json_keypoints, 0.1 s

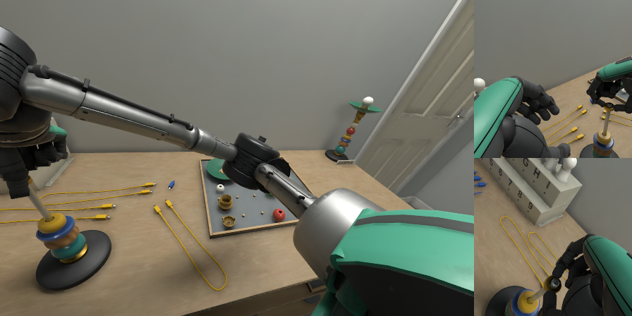R 527 45 238, 0 17 -99, 100 0 0, 9, tips 18 29 106, 18 62 108, 6 44 67, -10 42 59, -21 41 54. L 563 210 326, -22 -57 -79, -73 63 -26, 39, tips 15 -20 124, 21 -74 125, 4 -74 125, -12 -75 122, -27 -77 109. Base. Head -41 24. Camera 172 -60 475, 58 -60 -55, -64 -76 15
{"right": {"points": [526.1, 24.0, 355.8, 512.0, 44.6, 237.5, 541.0, 44.7, 237.6], "thumb": [17.8, 29.1, 106.5], "index": [17.9, 61.8, 107.7], "middle": [6.5, 44.4, 66.7], "ring": [-9.8, 41.7, 59.4], "little": [-21.1, 40.7, 54.1]}, "left": {"points": [589.3, 278.6, 420.5, 541.8, 228.3, 318.1, 585.1, 190.9, 333.5], "thumb": [14.7, -20.0, 124.2], "index": [21.0, -74.0, 125.4], "middle": [4.1, -74.4, 124.9], "ring": [-12.4, -75.0, 121.7], "little": [-27.5, -76.7, 109.3]}, "base": [0.0, 0.0, 0.000], "head": [-0.714, 0.418]}

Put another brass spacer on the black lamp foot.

{"right": {"points": [525.5, 19.0, 352.5, 513.2, 44.7, 235.2, 539.3, 44.8, 235.3], "thumb": [17.2, 30.6, 105.5], "index": [18.3, 58.0, 106.0], "ring": [-9.9, 42.2, 58.9], "little": [-20.7, 40.7, 54.3]}, "left": {"points": [589.1, 278.3, 420.6, 541.6, 228.0, 318.2, 584.8, 190.7, 333.6], "thumb": [14.8, -19.6, 124.3], "index": [20.9, -73.2, 125.1], "middle": [4.1, -74.2, 124.7], "ring": [-12.4, -74.6, 121.7], "little": [-27.5, -76.5, 109.3]}, "base": [-0.1, 0.0, 0.000]}
